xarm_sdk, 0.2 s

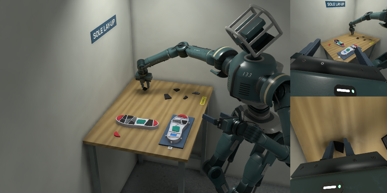R 314 -732 42, -22 -23 -95, -70 71 -1, 31. L 427 207 341, 18 -98 -7, -94 -15 -31, 110. Base. Camera 1263 1256 1179, -37 -79 -49, -89 45 -4
right.set_servo_cartesian([314.1, -731.7, 41.8, -179.5, -18.9, -135.6])
right.set_gripper_position(241)
left.set_servo_cartesian([426.9, 206.7, 340.7, -102.8, -71.5, -157.7])
left.set_gripper_position(850)
base.move(0.0, 0.0, 0.0)

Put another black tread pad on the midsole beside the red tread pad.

right.set_servo_cartesian([314.9, -722.1, 44.8, -179.5, -18.9, -133.6])
right.set_gripper_position(209)
base.move(0.0, 0.2, 0.0)
